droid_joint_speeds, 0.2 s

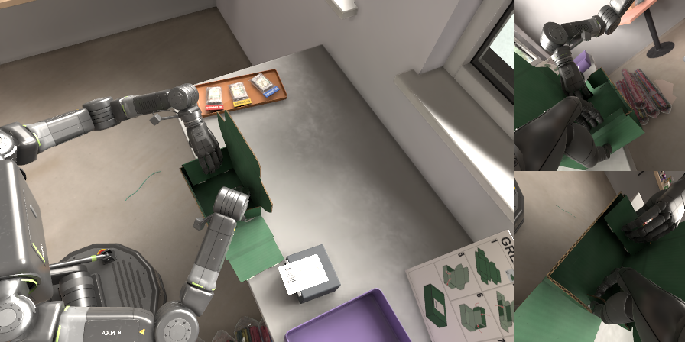R joints 83 24 -59 78 70 -82 -49, 630 -103 789, 29 -29 -91, 5 95 -29, 39, tips 20 43 123, 21 56 122, 2 138 115, -16 133 108, -28 100 105. L joints 73 29 -41 79 92 -83 -49, 578 100 815, 1 -17 -99, -7 98 -17, 38, tips 15 -21 124, 21 -74 125, 4 -74 125, -13 -74 122, -27 -76 109. Torso joints 147. Base. Camera 480 -507 1817, 21 45 -87, 92 -40 1

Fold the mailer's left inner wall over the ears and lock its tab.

[0.00, 0.00, 0.00, 0.00, 0.00, 0.00, 0.00, 0.75, 0.000, 0.000, 0.000, 0.000, 0.000, 0.000, 0.000, 0.000, 0.000, 0.000, 0.000, 0.000, 0.000, 0.000, 0.000, 0.14, -0.10, -0.29, -0.03, -0.35, -0.13, 0.16, 0.61, 0.000, 0.000, 0.000, 0.000, 0.000, 0.000, 0.000, 0.000, 0.000, 0.000, 0.007, 0.000, 0.000, 0.006, 0.000, 0.000, 0.000, 0.000, 0.00]
